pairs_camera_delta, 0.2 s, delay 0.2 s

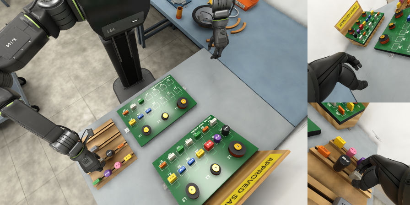R -244 266 631, 2 35 94, 61 74 -29, 18, tips 12 23 104, 20 54 105, 5 54 105, -8 34 56, -18 33 50. L 281 -243 673, 1 35 94, -25 -91 34, 39, tips 12 -14 105, 20 -65 106, 5 -65 105, -8 -33 56, -18 -32 50. Base. Camera 702, -2 -35 -94

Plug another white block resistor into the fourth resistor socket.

R: position x=+1 y=+1 z=+3 rotation rx=-0.1 ry=+0.0 rz=+0.0 grip=-11 thumb thumb_x=+0 thumb_y=+5 thumb_z=+0 index index_x=+0 index_y=-8 index_z=+0 middle middle_x=+0 middle_y=-8 middle_z=+0 ring ring_x=+0 ring_y=+0 ring_z=-1 little little_x=+0 little_y=+0 little_z=+0 | L: position x=+0 y=+0 z=+0 grip=+1 thumb thumb_x=+0 thumb_y=+0 thumb_z=+0 index index_x=+0 index_y=+0 index_z=+0 middle middle_x=+0 middle_y=-1 middle_z=+0 little little_x=+0 little_y=+0 little_z=+0 | base forward=+0 left=+0 turn_left=+0.0
